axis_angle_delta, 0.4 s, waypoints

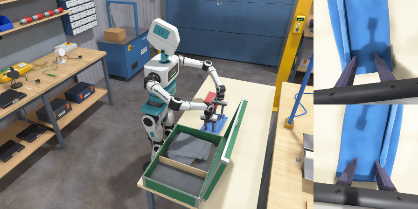R 531 -119 25, 9 17 -98, 100 -5 8, 48. L 544 81 27, 4 -18 -98, -100 5 -5, 48. Base. Camera 859 -1616 1319, -40 72 -57, 89 46 -4

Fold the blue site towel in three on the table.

right position: 0.8 -0.1 -0.1; rotation: 0.54 0.68 -0.49 0.1; gripper: 6.0
left position: 0.7 0.0 -0.1; rotation: -0.13 0.54 0.83 0.1; gripper: 6.0
base: 0.0 0.0 0.0
